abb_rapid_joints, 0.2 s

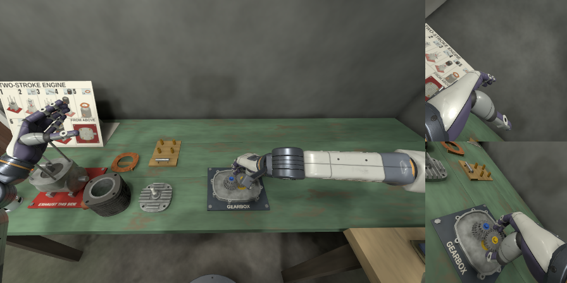R joints 81 54 -98 133 44 -61 63, 440 -112 65, -1 3 -100, 88 47 1, 57, tips 14 10 124, 24 81 126, 6 82 125, -10 43 56, -22 42 51. L joints -13 35 37 120 103 -28 30, 486 399 299, 61 -78 11, -73 -61 -31, 96, tips 15 12 123, 21 -106 124, 4 -106 125, -13 -107 122, -28 -104 102. Torso joints 599. Base. Camera 132 -1 554, 71 -1 -70, -1 -100 0
T_ROB_R: MoveAbsJ [81.5,54.0,-98.1,132.9,43.9,-60.5,62.9], vmax, fine, tool0;
T_ROB_R: g_MoveTo 56.6;
T_ROB_R: Set_thumb [14.1,10.0,124.2];
T_ROB_R: Set_index [23.5,81.1,125.6];
T_ROB_R: Set_middle [5.9,82.0,125.5];
T_ROB_R: Set_ring [-9.8,42.8,55.7];
T_ROB_R: Set_little [-21.9,41.9,50.5];
T_ROB_L: MoveAbsJ [-12.7,34.8,37.2,120.2,103.0,-28.4,30.4], vmax, fine, tool0;
T_ROB_L: g_MoveTo 96.0;
T_ROB_L: Set_thumb [15.0,12.0,123.1];
T_ROB_L: Set_index [21.1,-105.6,124.2];
T_ROB_L: Set_middle [4.0,-106.2,125.3];
T_ROB_L: Set_ring [-12.6,-106.9,121.5];
T_ROB_L: Set_little [-28.1,-104.4,102.2];
Set_torso [599.2];
Set_base [0.0,0.0,0.0];

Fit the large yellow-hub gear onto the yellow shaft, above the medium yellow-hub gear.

T_ROB_R: g_MoveTo 57.3;
T_ROB_R: Set_thumb [15.3,10.9,124.1];
T_ROB_R: Set_index [23.5,83.1,125.6];
T_ROB_R: Set_middle [5.9,82.9,125.5];
T_ROB_R: Set_ring [-9.8,40.8,61.7];
T_ROB_R: Set_little [-20.9,39.9,55.5];
Set_base [0.0,-0.1,0.0];
